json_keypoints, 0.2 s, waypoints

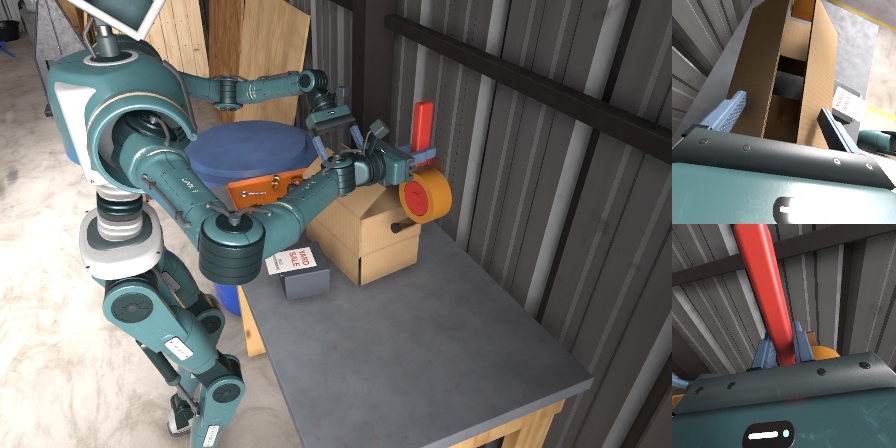R 571 -309 1158, 98 17 -2, 17 -98 3, 22. L 517 -28 1032, 13 -69 -72, -99 -17 -1, 100. Base. Camera 50 -1094 1609, 32 76 -56, 92 -39 -1
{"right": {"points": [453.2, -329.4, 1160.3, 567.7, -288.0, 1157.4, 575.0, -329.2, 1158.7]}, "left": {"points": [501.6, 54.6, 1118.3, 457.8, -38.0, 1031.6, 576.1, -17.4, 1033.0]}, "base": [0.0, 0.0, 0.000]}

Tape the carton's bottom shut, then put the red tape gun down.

{"right": {"points": [451.9, -320.3, 1146.0, 568.4, -289.7, 1143.3, 571.9, -309.4, 1144.0]}, "left": {"points": [501.8, 53.4, 1087.8, 457.5, -39.9, 1002.2, 575.7, -19.5, 1002.8]}}
